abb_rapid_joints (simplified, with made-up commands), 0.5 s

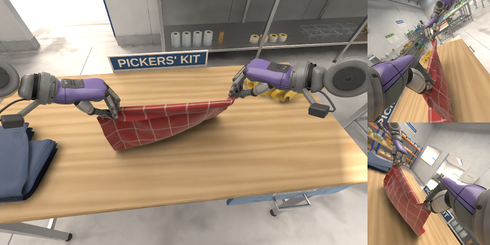R joints 73 78 -68 119 99 -22 -23, 462 -180 1058, 29 33 -90, 58 68 44, 0, tips 15 45 124, 22 56 127, 5 44 122, -12 47 122. L joints 82 69 -75 112 111 -41 -42, 440 157 1030, 10 -25 -96, -36 89 -27, 0, tips 12 -42 122, 21 -50 125, 2 -51 126, -12 -47 122. Torso joints 496. Base. Head -5 52. Camera 124 -6 1382, 61 -5 -79, -9 -100 0
T_ROB_R: MoveAbsJ [72.8,77.7,-67.8,119.3,98.8,-21.9,-23.0], v10, fine, tool0;
T_ROB_R: g_MoveTo 0.0;
T_ROB_R: Set_thumb [15.4,44.7,123.9];
T_ROB_R: Set_index [22.4,56.2,126.6];
T_ROB_R: Set_middle [5.4,44.4,121.7];
T_ROB_R: Set_ring [-12.3,46.8,121.9];
T_ROB_L: MoveAbsJ [82.0,69.4,-74.8,112.1,111.5,-40.9,-42.2], v10, fine, tool0;
T_ROB_L: g_MoveTo 0.0;
T_ROB_L: Set_thumb [11.6,-41.9,122.5];
T_ROB_L: Set_index [21.2,-49.8,125.4];
T_ROB_L: Set_middle [2.4,-51.2,126.4];
T_ROB_L: Set_ring [-12.3,-47.4,122.0];
Set_torso [496.2];
Set_base [0.0,0.0,0.0];
Set_head [-4.9,52.0];

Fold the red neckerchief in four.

T_ROB_R: MoveAbsJ [78.5,72.6,-63.9,113.1,99.7,-28.6,-19.4], v150, fine, tool0;
T_ROB_R: Set_thumb [20.6,81.0,101.5];
T_ROB_R: Set_index [18.7,28.6,113.3];
T_ROB_R: Set_middle [4.9,40.2,118.3];
T_ROB_L: MoveAbsJ [87.6,66.7,-72.3,106.9,112.5,-42.4,-36.8], v150, fine, tool0;
T_ROB_L: Set_thumb [20.5,-76.7,103.5];
T_ROB_L: Set_index [18.6,-26.6,113.3];
T_ROB_L: Set_middle [5.4,-36.4,118.0];
T_ROB_L: Set_ring [-12.2,-48.0,121.9];
Set_torso [497.6];
Set_head [-5.1,51.9];
